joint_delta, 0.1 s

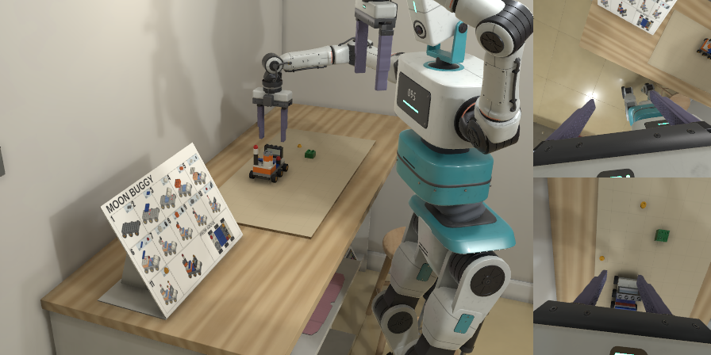R joints 76 84 -81 85 -90 85 -55, 400 -557 113, 0 1 -100, -83 56 1, 70. L joints 162 29 -118 85 148 -110 50, 329 174 530, 0 0 -100, 0 -100 0, 128. Torso joints 383. Base. Camera 818 1492 923, -17 -89 -42, -98 19 0

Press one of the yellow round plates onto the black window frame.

R467445490354503452407496 L500501500500500500499500 B500500500
